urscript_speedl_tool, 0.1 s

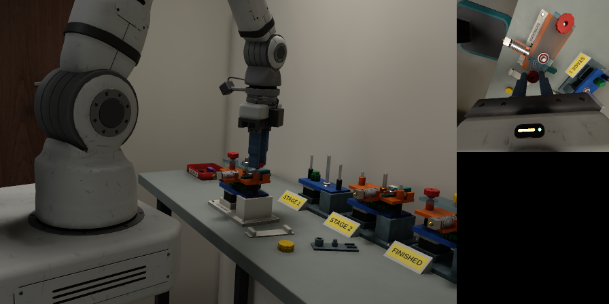R 72 218 998, -1 100 0, 48 1 88, 24. Base. Camera 349, 1 20 98, 100 -5 0

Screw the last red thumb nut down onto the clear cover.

speedl(in_tool([0.000, 0.000, 0.000, -0.02, 0.04, 2.22]), a=5)
rq_move(255)
set_base([0.000, 0.000, 0.00])
